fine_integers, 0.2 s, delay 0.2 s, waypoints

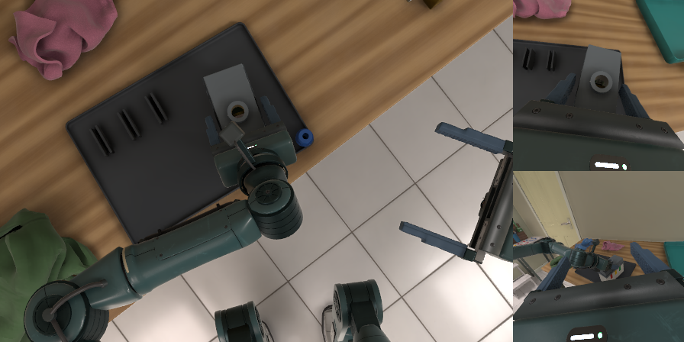R 418 -151 326, 54 84 -7, 84 -54 2, 110. L 571 47 100, 73 10 -67, 15 -99 1, 80. Base. Camera 431 53 968, 6 -2 -100, -20 -98 1
41838,-15119,32619,-16738,-9427,-15799,11000,57070,4709,9998,-28210,-2247,-12446,8003,0,0,0

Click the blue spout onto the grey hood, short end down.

41828,-15111,32607,-16737,-9427,-15802,11000,56969,4734,10433,-28314,-2220,-12362,8011,11,-26,3
